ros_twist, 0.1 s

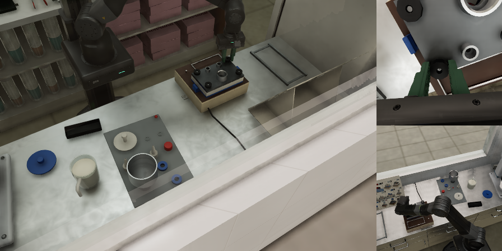R 447 450 133, 1 0 -100, -31 -95 0, 26. Base. Camera 1285 -295 1099, -50 34 -80, 52 86 3

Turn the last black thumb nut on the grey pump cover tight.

twist: {linear: {x: 0.004, y: -0.005, z: 0.000}, angular: {x: 0.01, y: 0.00, z: -2.15}}
gripper: {position: 0.000}
cmd_vel: {linear: {x: 0.000, y: 0.000}, angular: {z: 0.00}}
